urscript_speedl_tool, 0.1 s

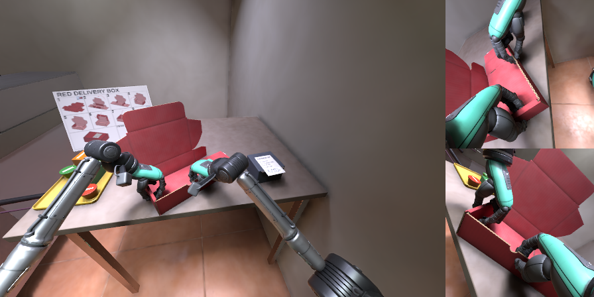R -75 412 370, -14 98 15, -66 -21 72, 0, tips 18 53 120, 25 63 126, 7 63 124, -10 43 56, -22 42 51. L -230 428 328, -15 98 -13, -73 -20 -66, 10, tips 13 -34 124, 23 -59 125, 5 -60 124, -11 -43 54, -22 -42 51. Base. Head -10 26. Camera 1286, 1 56 83, 100 -3 0

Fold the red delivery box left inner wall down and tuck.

speedl(in_tool([0.000, 0.000, 0.000, 0.00, 0.00, 0.00]), a=5) # right
rq_move(255) # right
set_thumb([0.000, 0.000, 0.000]) # right
set_index([0.000, 0.000, 0.000]) # right
set_middle([0.000, 0.000, 0.000]) # right
set_ring([0.000, 0.000, 0.000]) # right
set_little([0.000, 0.000, 0.000]) # right
speedl(in_tool([0.000, 0.000, 0.000, 0.00, 0.00, 0.00]), a=5) # left
rq_move(204) # left
set_thumb([0.005, 0.038, 0.003]) # left
set_index([-0.001, -0.019, 0.005]) # left
set_middle([0.006, -0.016, 0.005]) # left
set_ring([0.001, 0.004, 0.019]) # left
set_little([-0.007, 0.010, 0.016]) # left
set_base([0.000, 0.000, 0.00])
set_head([0.00, 0.00])
